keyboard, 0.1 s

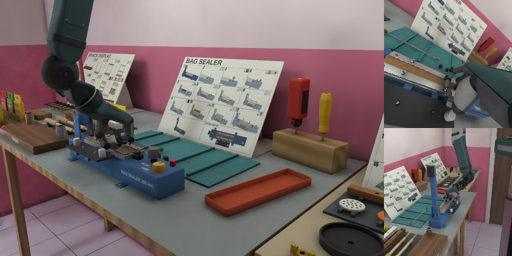R -188 269 788, -4 99 12, 88 -3 48, 0, tips 13 38 106, 25 53 109, 7 45 70. Base. Camera 1138, 0 26 96, 100 1 0

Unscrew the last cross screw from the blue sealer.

> thumb -2 -1 0 index 0 2 0
